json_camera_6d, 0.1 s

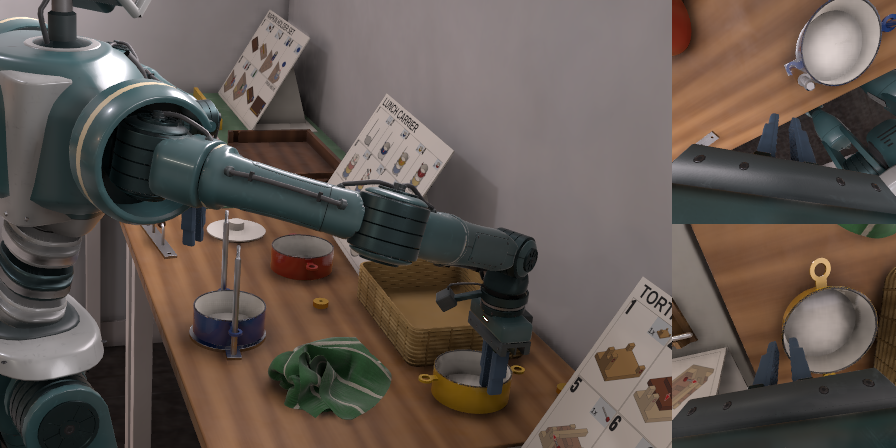R 230 235 1582, -8 93 36, -31 -36 88, 16. L -246 21 1832, -7 93 36, -42 30 -86, 16. Base. Camera 1668, 8 -93 -35
{"right": {"position": [0.230, 0.235, 1.582], "rotation": [-0.948, 0.042, -0.316, -0.309, -0.364, 0.879], "gripper": 0.016}, "left": {"position": [-0.246, 0.021, 1.832], "rotation": [0.905, 0.215, -0.368, -0.420, 0.299, -0.857], "gripper": 0.016}, "base": [0.000, 0.000, 0.000]}

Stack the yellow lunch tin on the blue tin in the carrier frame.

{"right": {"position": [0.229, 0.253, 1.589], "rotation": [-0.948, 0.043, -0.316, -0.309, -0.364, 0.879], "gripper": 0.016}, "left": {"position": [-0.246, 0.021, 1.832], "rotation": [0.905, 0.215, -0.368, -0.420, 0.298, -0.857], "gripper": 0.016}, "base": [0.000, 0.000, 0.000]}
